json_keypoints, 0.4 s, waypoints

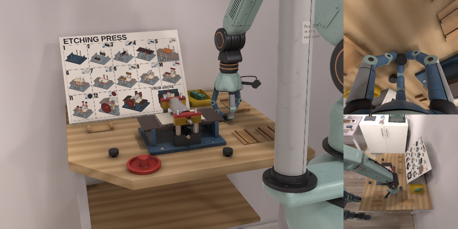R 509 46 19, 0 0 -100, -35 93 0, 22, tips 0 -18 146, 18 10 145, -16 9 146. Base. Camera -558 561 482, 89 -27 -36, -30 -95 -2
{"arm": {"points": [509.1, 46.5, 138.9, 516.2, 26.4, 18.9, 501.2, 66.0, 18.9], "thumb": [0.0, -18.4, 145.8], "index": [17.7, 9.9, 145.3], "middle": [-16.1, 9.5, 145.8]}, "base": [0.0, 0.0, 0.000]}

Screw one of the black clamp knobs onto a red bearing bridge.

{"arm": {"points": [507.0, 87.8, 196.3, 515.8, 78.3, 76.2, 496.3, 97.8, 76.4], "thumb": [0.0, -8.8, 141.5], "index": [6.7, 3.9, 140.3], "middle": [-4.4, 2.6, 140.1]}, "base": [-0.2, -0.1, 0.000]}
